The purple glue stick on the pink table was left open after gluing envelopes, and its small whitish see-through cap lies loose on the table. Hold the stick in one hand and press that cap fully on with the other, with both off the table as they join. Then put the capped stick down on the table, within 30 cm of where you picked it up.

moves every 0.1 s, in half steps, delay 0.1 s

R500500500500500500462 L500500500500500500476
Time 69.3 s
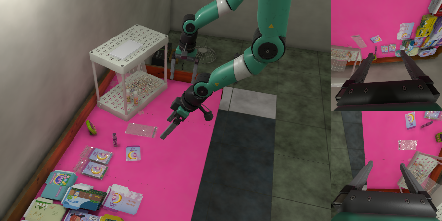C540 R525714556492599492404495526080e575612562 L508713481453588512475500403080e577613464

R497498499498504501500 L496498500506488499500
R493494495496510505500 L488494499516470496500
R484486491491518509500 L475488500534444491500
R475478488487526514500 L464480501550418487500
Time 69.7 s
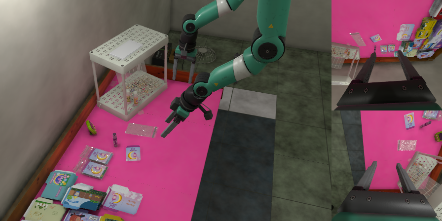C540 R524713555491599491405494529050e575612562 L507713481453588512483505402057e577613464

R470472487484532516500 L456474503559400484500
R467468486482536517500 L452470503565392481500
R466464487480536518500 L450468504568390479500
R466460487479536516500 L447464504571392480500
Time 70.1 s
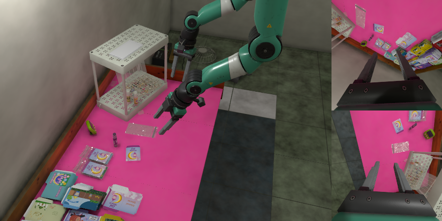C540 R520709553481597485412490546042e580613563 L501709482454587516537535414056e574614465

R467456489477534517500 L447460506571394480500
R468454488477534517500 L447456506571396480500
R471452488477534517500 L446452505573398479500
R472448490477534517500 L446450505574400478500
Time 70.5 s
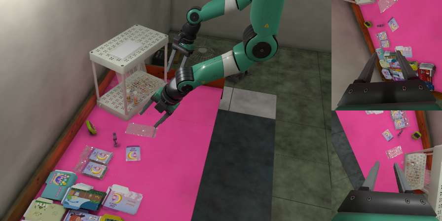C540 R514702551468592478424489564042e585614563 L492702483452585522580553470056e571614466

R472446490476532515500 L445446503576404477500
R473442492475532516500 L445444503578406476500
R474440494475530516500 L442438502578410476500
R477436495475530516500 L444434501580412475500
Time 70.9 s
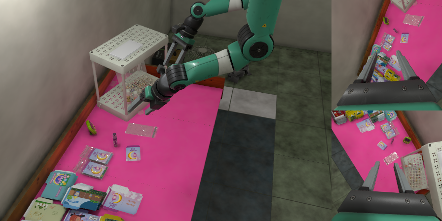C540 R510693549456586473438493578042e591614563 L483693483449580531584539537056e568614466

R479440495476526515500 L449436498573424479500
R484450495480522513500 L458446498563438482500
R487466498487514509500 L471464497543460488500
R495482498493508504500 L484480500
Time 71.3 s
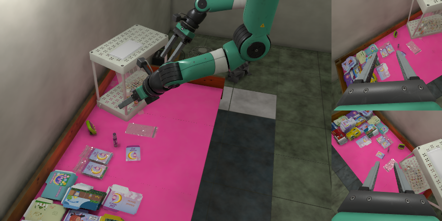C540 R506683549445578470451499587042e597614562 L475684483443572539562506579056e566614466

L493492499508492498500
hold
hold
hold
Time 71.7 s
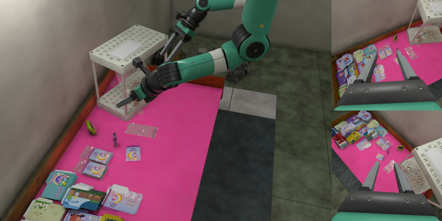C540 R506682549444577470453500588042e598614562 L473682483442571540557500582056e565614466

B501499500
B505492500
B514479500
B523465500
B530455500
